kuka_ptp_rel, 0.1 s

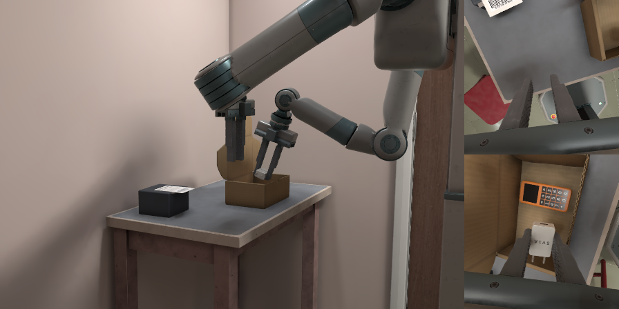R joints 4 -7 -16 113 -11 -100 102, 520 -101 101, 32 0 -95, -95 0 -32, 33. L joints 50 29 -69 111 58 -101 62, 509 114 184, 0 0 -100, -17 -98 0, 30. Torso joints 919. Base. Camera -192 1446 392, 47 -87 -13, -88 -47 0

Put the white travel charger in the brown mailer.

R: PTP_REL {A1 1.65, A2 -0.49, A3 1.25, A4 -3.75, A5 0.83, A6 -1.32, A7 -0.19}
R: GRIP(28.3)
